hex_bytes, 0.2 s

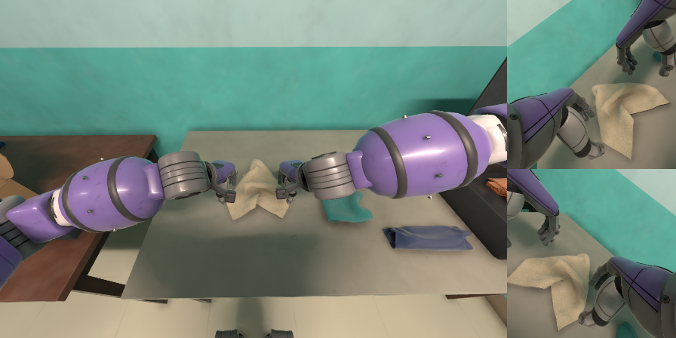R 94 417 283, 0 100 1, -19 -1 98, 52, tips 15 13 125, 21 80 126, 4 80 125, -13 81 122. L -75 416 280, 0 100 2, -27 2 -96, 52, tips 15 -13 125, 21 -80 126, 4 -80 125, -13 -81 122. Base. Head 0 49. Camera 520, 0 75 66, 100 0 0

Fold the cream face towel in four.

8617F59277FD8027307438008008008008008008008008008008008008A18079268028048D075E800800800800800800800800800800800800800800800800800
